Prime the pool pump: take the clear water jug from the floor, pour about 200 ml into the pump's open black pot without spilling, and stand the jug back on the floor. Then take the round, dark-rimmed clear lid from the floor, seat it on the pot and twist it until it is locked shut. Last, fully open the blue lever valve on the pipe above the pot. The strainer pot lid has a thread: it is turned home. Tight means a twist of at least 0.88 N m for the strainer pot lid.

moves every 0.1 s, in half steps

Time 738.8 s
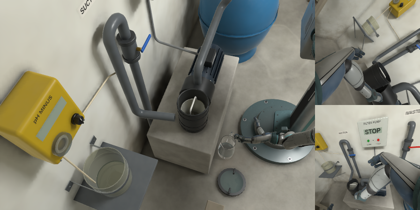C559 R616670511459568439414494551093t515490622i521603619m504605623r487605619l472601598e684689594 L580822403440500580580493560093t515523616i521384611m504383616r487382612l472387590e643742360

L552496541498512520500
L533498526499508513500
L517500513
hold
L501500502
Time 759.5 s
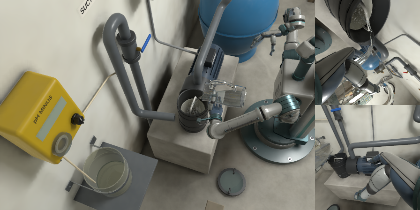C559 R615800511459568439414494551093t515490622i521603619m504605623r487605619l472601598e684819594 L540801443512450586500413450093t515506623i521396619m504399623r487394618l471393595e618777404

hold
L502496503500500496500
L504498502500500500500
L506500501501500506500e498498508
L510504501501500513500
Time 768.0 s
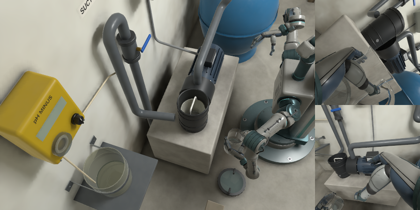C559 R615800511459568439414494551093t515490622i521603619m504605623r487605619l472601598e684819594 L577903420508490599600501492093t514508622i519398619m503401624r486396619l471397597e588828381

L510556520497464499500l502502501e517564471
L509554522499464498500e519572474
Re500500500 L509554522499464498500e520576476
L509558522497462499500e526582481
L508560524497464499500t504463500i502508502l500502501e525588491
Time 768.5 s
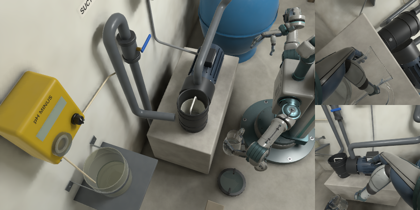C559 R615800511459568439414494551093t515490622i521603619m504605623r487605619l472601598e684819594 L578920425472491596596501528093t514508622i519398619m503401624r486396619l472397597e594848374

L505564523497466499500e524592501
L502570522497468499500t504462499
L502574522499470498500
L499572517499480498500e531586519
L494566513499490498500e533570515
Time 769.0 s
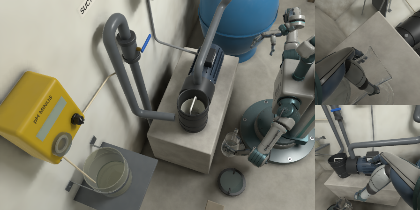C559 R615800511459568439414494551093t515490622i521603619m504605623r487605619l472601598e684819594 L578940430446492584584501554093t514507623i520399620m503400624r486395619l471397597e601872377

L493558507e525556517
L492546505e520544516
L494532501
L498524501
L498516501m502514500r502510503l499502501
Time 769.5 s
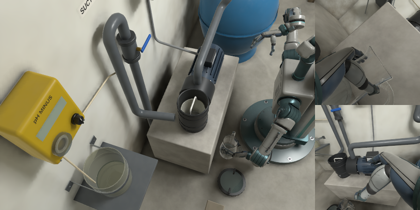C559 R615800511459568439414494551093t515490622i521603619m504605623r487605619l472601598e684819594 L576953431445493583583501555093t513507623i520399619m503400623r486395619l471396597e605882381

L500510500e514520503
L500504500
hold
hold
hold
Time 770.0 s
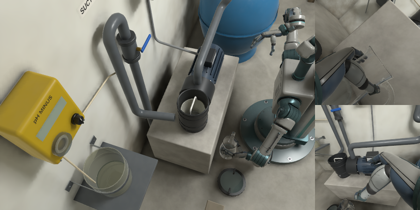C559 R615800511459568439414494551093t515490622i521603619m504605623r487605619l472601598e684819594 L576955431445493583583501555093t515507623i521398619m503400623r486395619l471397597e607884381

L500500500503500505500t501481502i500504502m501507501r501505501l500501501
Lt501500500i500501500m500501500r500501500l501500500
L501498502t499502499i500498499m500498500r500497500l500498499
Lt499504498i500496498m500496500r500496499l500498498
Lt500507496i500491494m500490495r500489494l499491494
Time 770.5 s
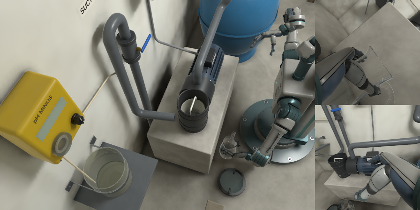C559 R616800511459568439414494551093t515490622i521603619m504605623r487605619l472601598e684819594 L576955431445490583583502555093t515510622i520395618m503398623r486391618l471395596e607885381

Lt499514493i501487491m501485492r501490493l500490492
Lt501511495i501488491r502491493l500494495
Lt499506497i501496497r501495496
Lt500501499r501500499
Li500502502
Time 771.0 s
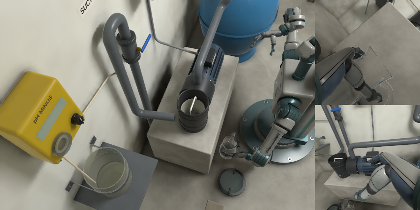C559 R616800511459568439414494551093t515490622i521603619m504605623r487605619l472601598e684819594 L576955431445490583583502555093t514522616i522383610m504383615r487380611l471387590e607885381

Lr500502501
Ll501500501
L502500496
L507500489l500499500
L513500480e517496485
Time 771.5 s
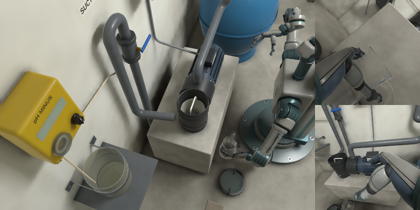C559 R616800511459568439414494551093t515490622i521603619m504605623r487605619l472601598e684819594 L577955430445490583583502555093t515522616i521384611m504383615r487382612l472387590e608885381

L520500468e527494476
L529496456497500499500e530490469
L533492451496502500500e525482468
L533488451493504500500
L531484452492506498500
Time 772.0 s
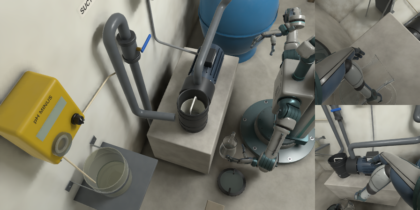C559 R616800511459568439414494551093t515490622i521603619m504605623r487605619l472601598e684819594 L584954419446494584584504554093t515522616i521384611m504383615r487382612l471387590e614881373

L525484461493504500500
L516488473494504501500
L508494486
L502498496
hold
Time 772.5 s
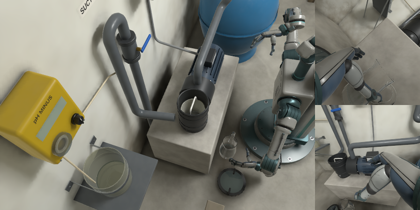C559 R616800511459568439414494551093t515490622i521603619m504605623r487605619l472601598e684819594 L588951412449498586586507551093t515522616i521384611m504383615r487382612l471387590e616877369

hold
hold
hold
hold
hold
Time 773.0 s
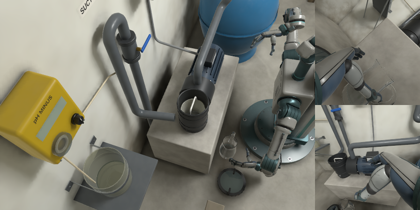C559 R616800511459568439414494551093t515490622i521603619m504605623r487605619l472601598e684819594 L588951412449497586586507551093t515522616i521384611m504383615r487382612l471387590e616877369

L499502498
hold
L500500500
hold
L499500498497500499500t500492504i500512507m500511507r500513508l500511509
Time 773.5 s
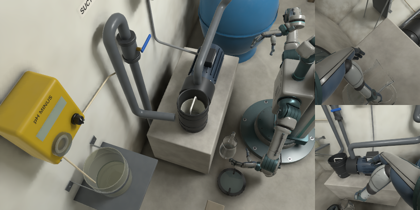C559 R616800511459568439414494551093t515490622i521603619m504605623r487605619l472601598e684819594 L588951412449497586586507551093t515522616i521384611m504383615r487382612l471387590e616877370

L497500492494502499500t500488506i500513508
L496502482487506499500i500513507m500512506r500515506l500511508
L494502468480510498500i500513505m500512503r500516502l501511506
L492504458473514498500i500511503m500511501r500512500l501509505
L489504448467518497500t500497500i500511502m500513500r500510499l501508504
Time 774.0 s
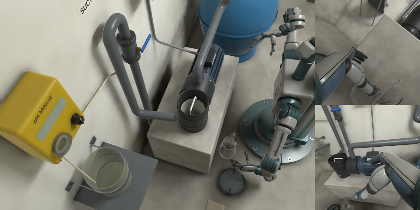C559 R616800511459568439414494551093t515490622i521603619m504605623r487605619l472601598e684819594 L587952406455511589589513544093t515510622i521403621m504401623r488404620l472404601e614872367

L488504444463520497500t500491500i500510502m500511500r500509499l500507503
L489506441461520498500t500490500i500513501m500512500r500511500l500509503
L486508440461520498500t500489500i500518501m500512500r500512500l500510503
L484510441460520497500t500488500i500513500m500512500r500512500l500509503
L484512444460520497500t500488500i500509500m500512500r500511500l500507502
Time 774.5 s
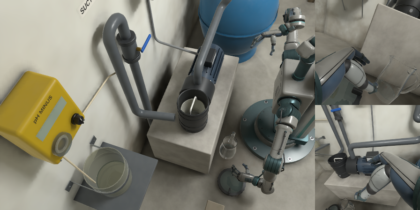C559 R616800511459568439414494551093t515490622i521603619m504605623r487605619l472601598e684819594 L584956390473544585596522519060t515497622i521424623m504419623r488420619l472417606e615860362

L482514445461520498500t500489500m500505500r500505500l500507502
L479518444461520498500t500490500m500505500r500504500l500504501
L478522446460518497500t500490500l500505501
L473528446460520497500t500499500i500502500m500502500r500501500
L471532450460520497500t501489498i499507499m500505499
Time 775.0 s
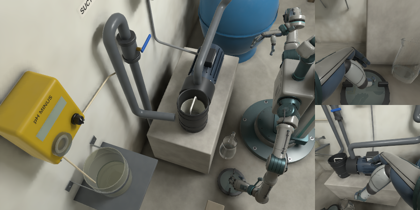C559 R616800511459568439414494551093t515490622i521603619m504605623r487605619l472601598e684819594 L579962375489573567597522492039t515482622i521428623m504427623r488428619l472425608e616854360

L471536450460520497500t500495500i499500500m500501500
L469536451461520498500t501490498i500503499m500502499
L471534457464518499500t500500501i500496500m500498500
L475530464468514499500
L481522474477510498500
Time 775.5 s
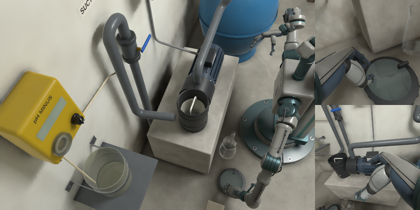C559 R616800511459568439414494551093t515490622i521603619m504605623r487605619l472601598e684819594 L571972361500592539594513470032t515476622i521429623m504429622r488427619l472426608e610857363

L488514481486508500500
L494508490491504501500
hold
hold
hold
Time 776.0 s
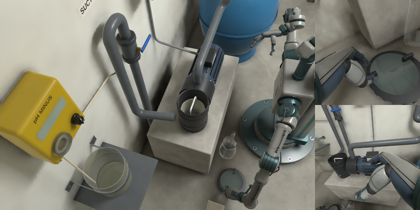C559 R616800511459568439414494551093t515490622i521603619m504605623r487605619l472601598e684819594 L570975359501595532593511465034t515477622i521428623m504428622r488427619l472426608e609858364

L499508503
L500518504
L503526508
L501528506
L499528503
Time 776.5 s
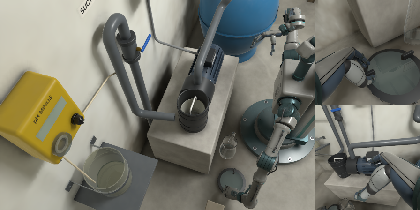C559 R616800511459568439414494551093t515490622i521603619m504605623r487605619l472601598e684819594 L570980360501595533593511465034t515477622i521428623m504428622r488427619l472426608e607863367

L500524500
L500520500
L500516500
hold
Lt499500500
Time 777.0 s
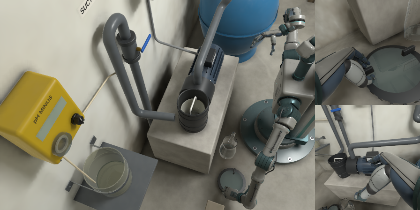C559 R616800511459568439414494551093t515490622i521603619m504605623r487605619l472601598e684819594 L570984359501595532593511465034t516477622i521428623m504428622r488427619l472426608e607869370

hold
Lt498500500
Lt498495500i500502500m500504500r500505500l500504500
Lt499496500
Lt499496500i500503500m500504500r500505500l500504500
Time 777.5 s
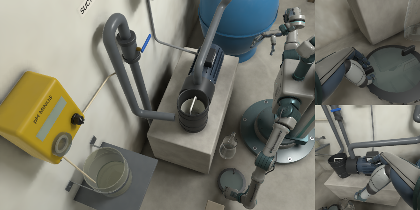C559 R616800511459568439414494551093t515490622i521603619m504605623r487605619l472601598e684819594 L570984359502595532593510465031t516476622i521429623m504431623r488431619l473429608e607868370

Lt499495500m500504500r500505500l500504500
Li500502501m500504501r500505500l500505500
Li500503500m500504500r500505500l500505500
Lt498494499i500505500m500505500r500505500l500505500
Lt498493499i500507499m500505500r500505500l500505500
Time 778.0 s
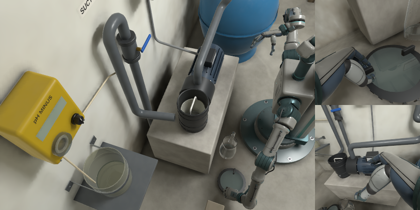C559 R616800511459568439414494551093t515490622i521603619m504605623r487605619l472601598e684819594 L570984359502595532593510465025t517475623i521434623m504437623r488438620l473436608e607868370

Lm500505500r500505500l500505500
Lt499494500i500505499m500505500r500505500l500505500
L502504503t500496500m500505500r500505500l500506499
Lt500498500m500505500r500505500l500506499
Lt500500499m500506500r500505500
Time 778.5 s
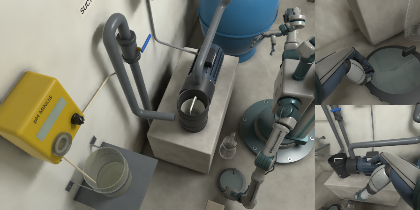C559 R616800511459568439414494551093t515490622i521603619m504605623r487605619l472601598e684819594 L570984360501595532593511465012t515469622i521440622m504444623r487444620l473444607e607869370

Lm500505500l500501500
Lm500500499
Lt501490498i500498501m500502499r500501499l500499500
Lt503477493i500505499m501506497
Lt504467485i500512496m501510495
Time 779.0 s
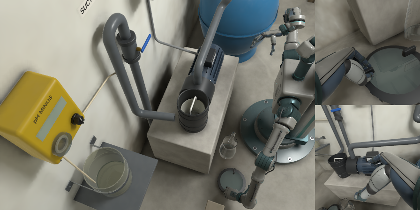C559 R616800511459568439414494551093t515490622i521603619m504605623r487605619l472601598e684819594 L570984360500595532593511465010t515468622i521440622m504445623r487444620l473445607e607868370

Lt504467484i500514495m501512494r500503499
Lt504467483i499513495m501517492r501509496l500502500
L502506503
Li499512496m501516493
L503502501t506466483m503514494r502507497
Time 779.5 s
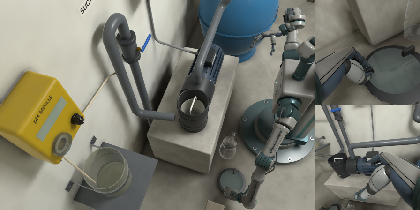C559 R616800511459568439414494551093t515490622i521603619m504605623r487605619l472601598e684819594 L570984360500595532593512465006t514466622i520444621m502446623r487445620l473447607e607868370

L503494501502500496500
L503480501t504467483m500515493r501506498
L499464498503498498500m498516492
L499460498
L499464498503500498500i500515495r500502499
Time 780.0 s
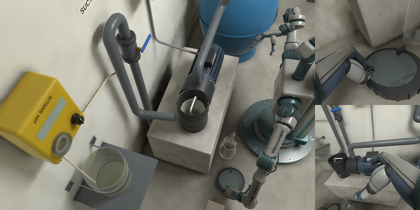C559 R616800511459568439414494551093t515490622i521603619m504605623r487605619l472601598e684819594 L570978360502594534593510465005t518464622i520442622m504447624r488450618l473447607e608861366

L500468500504500500500t500468483i500517494r500499501
L500478500
L502488499
hold
L500498500t498468483
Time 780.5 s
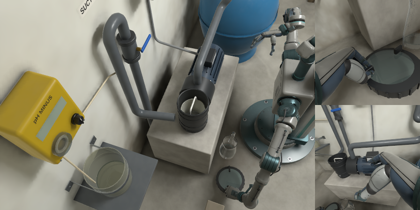C559 R616800511459568439414494551093t515490622i521603619m504605623r487605619l472601598e684819594 L570973360502594535593511465005t519464622i520441622m504447624r488451618l473447607e610857364

L498498501503500498500
hold
hold
Lt497468483m502515492r500497501
R500496500 L500494500
